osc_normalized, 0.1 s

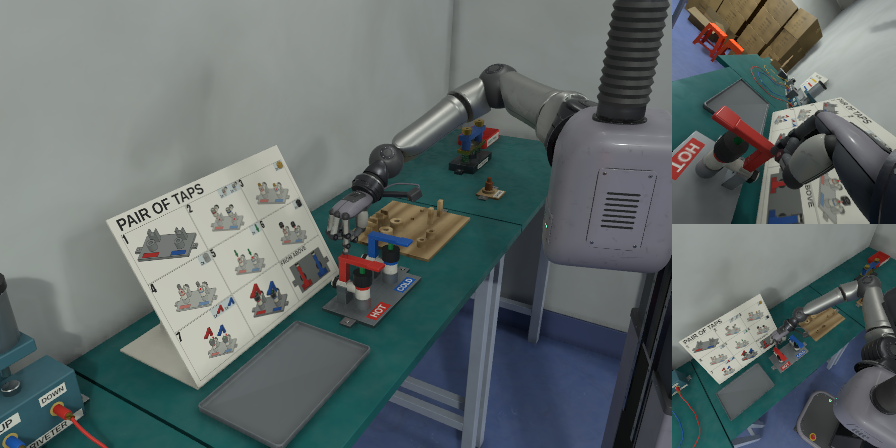R 466 -85 115, 10 35 -93, 47 81 35, 0, tips 18 36 68, 15 38 104, 5 37 62, -8 34 56. Base. Camera 229 861 639, 23 -87 -43, -97 -25 -3

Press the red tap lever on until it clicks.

[-0.001, 0.000, 0.021, 0.000, 0.000, 0.000, 1.00, 0.000, 0.000, 0.000, -0.004, 0.014, 0.004, 0.000, 0.000, 0.000, 0.000, 0.000, 0.000, 0.000, 0.000, 0.000]
